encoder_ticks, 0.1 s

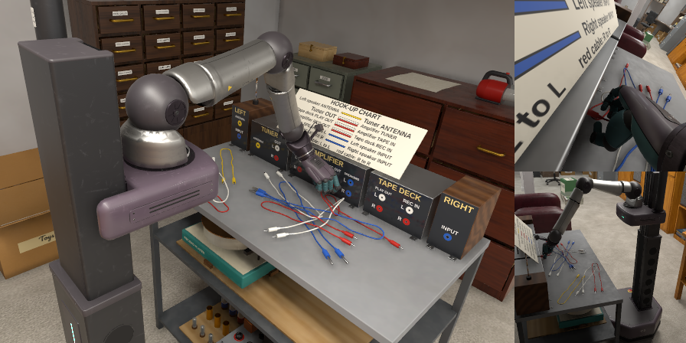R joints -7 80 12 62 110 -55 -24, 681 15 26, 28 0 -96, 0 -100 0, 13, tips 18 27 107, 17 67 108, 7 44 70, -10 40 65, -21 39 58. Torso joints 820. Base. Camera -328 -666 697, 63 63 -46, 73 -68 6
1971,2964,2181,2755,3295,1424,1774,13,18,27,107,17,67,108,7,44,70,-10,40,65,-21,39,58,820,0,0,2048

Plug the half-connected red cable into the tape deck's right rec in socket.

1972,2954,2181,2769,3294,1425,1778,14,17,26,107,17,68,107,7,44,75,-10,40,66,-22,40,59,820,0,0,2048
